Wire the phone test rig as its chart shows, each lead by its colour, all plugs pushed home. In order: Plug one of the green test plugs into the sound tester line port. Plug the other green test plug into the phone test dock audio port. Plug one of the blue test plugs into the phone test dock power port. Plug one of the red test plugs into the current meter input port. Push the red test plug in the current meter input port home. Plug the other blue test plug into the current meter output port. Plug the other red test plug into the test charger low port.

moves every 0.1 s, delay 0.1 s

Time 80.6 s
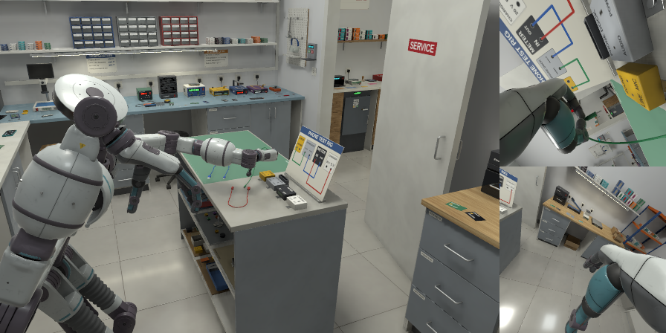C522 R450606450499600501599501512119t521486652i530630654m506630655e373643408 L529693776498506600400499498000t523454634i528436635m509444579e394665738

L500512500t502492496i502507496
Lt501494497i501506497
hold
hold
hold
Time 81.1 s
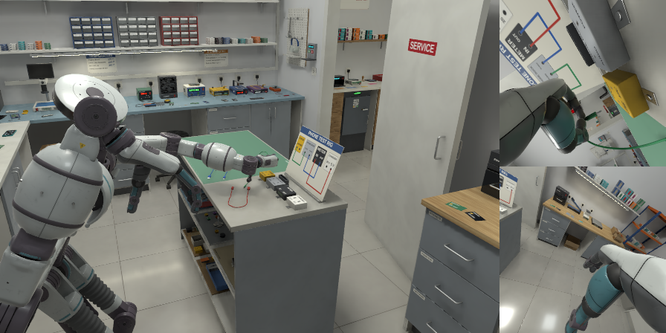C522 R450606450499600501599501512119t521486652i530630654m506630655e373643408 L530697776498505600400498498000t523454634i528436636m509444579e394666738

hold
L499499500
hold
hold
hold
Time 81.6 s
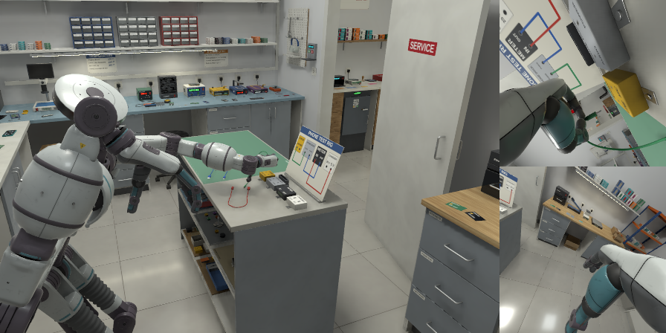C522 R450606450499600501599501512119t521486652i530630654m506630655e373643408 L529697776498505600400498498000t523454634i528436636m509444579e394666738

hold
L500510501
L500519501
L500523501
L501518501
L501511500
